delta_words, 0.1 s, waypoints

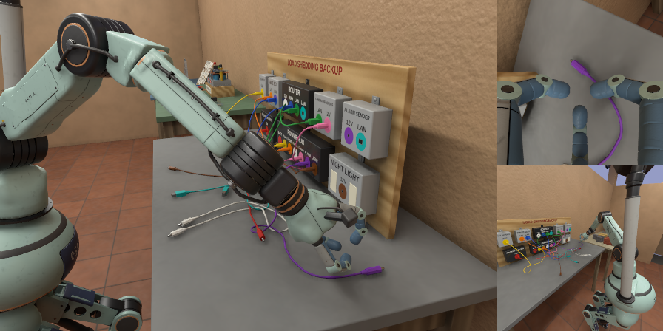R 163 365 515, 66 74 13, -73 67 -15, 27, tips 0 -22 133, 19 11 132, -19 10 132. Base. Camera 424, -1 35 93, 100 4 0

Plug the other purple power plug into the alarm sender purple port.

R right 15 down 16 away 3 ccw 3 close 1t500500501i500500500m500501500 B500501500
